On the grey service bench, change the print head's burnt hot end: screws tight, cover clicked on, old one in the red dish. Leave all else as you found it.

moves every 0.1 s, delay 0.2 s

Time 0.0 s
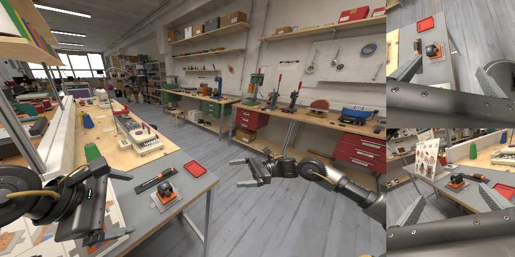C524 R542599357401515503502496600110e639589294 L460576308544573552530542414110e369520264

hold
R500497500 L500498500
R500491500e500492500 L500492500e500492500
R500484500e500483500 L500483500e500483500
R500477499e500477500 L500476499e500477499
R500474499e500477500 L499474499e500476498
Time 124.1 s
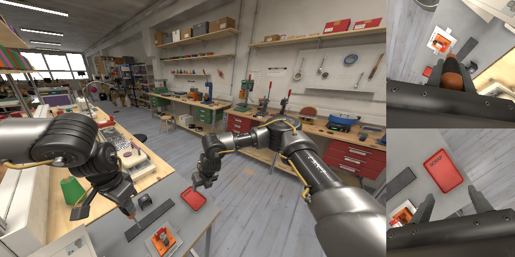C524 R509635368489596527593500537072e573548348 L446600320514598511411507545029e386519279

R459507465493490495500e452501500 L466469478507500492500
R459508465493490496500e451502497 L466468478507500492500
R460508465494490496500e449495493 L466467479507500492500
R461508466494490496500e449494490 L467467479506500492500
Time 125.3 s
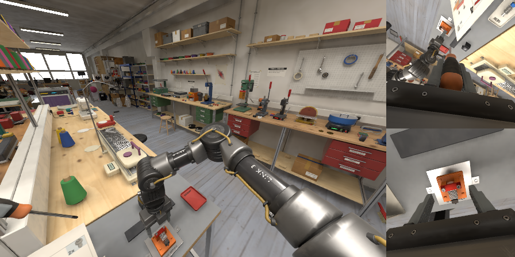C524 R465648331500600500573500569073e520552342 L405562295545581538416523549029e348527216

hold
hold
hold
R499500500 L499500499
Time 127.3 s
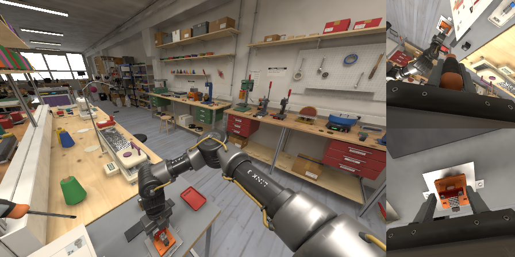C524 R465656331500600499573500569061e518558342 L405562295545581538416523549029e347528216

R500500500500500500460
R500500499500500500490
R500500499500500500490
R500500499500500500490
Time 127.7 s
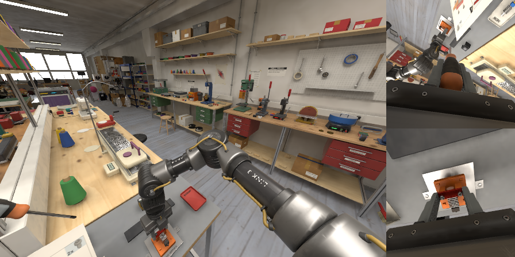C524 R465656331500600499573500568047e518558342 L405562295545581537416523549029e347528216

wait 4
R500494499
R502487500
R511480504
R524473509
R542477516502500499490
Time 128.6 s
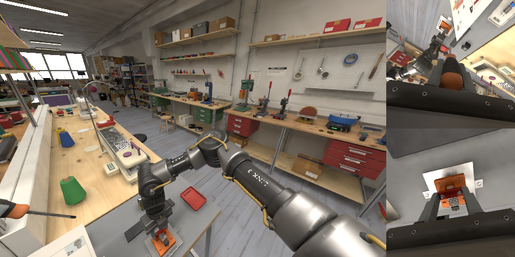C524 R465655331500600499573501569047e519558342 L405562295545581537416523549029e347527215

R552492519500500500463
R540501516
hold
R500501501
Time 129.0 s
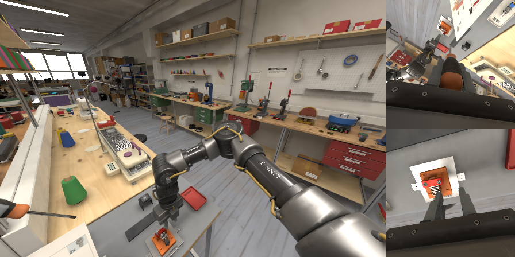C524 R479647336500600500573500569026e533552348 L405562295545581538416523550029e347528216

hold
hold
hold
R503500501
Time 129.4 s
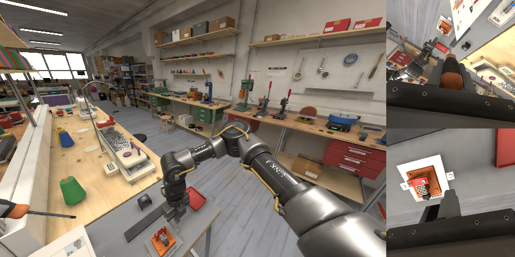C524 R483648337500600499573500569000e537552348 L405563295545581537416523549029e348527216

hold
hold
hold
hold
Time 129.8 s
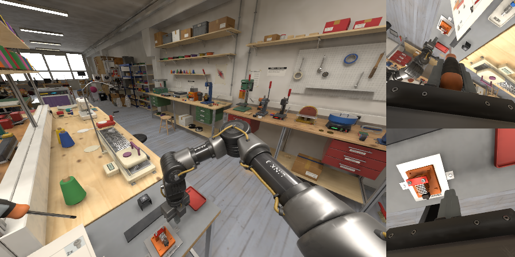C524 R483648337500600499573501569000e536552347 L405562295544581537416523549029e346527215

hold
hold
hold
hold
